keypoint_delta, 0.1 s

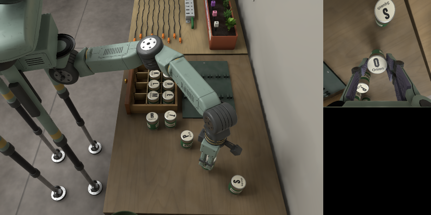R 138 825 370, 1 100 -1, -51 0 -86, 46. Base. Camera 930, -3 82 58, 100 3 0

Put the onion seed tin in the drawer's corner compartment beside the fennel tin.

R493453515496500498501500506 B500500500
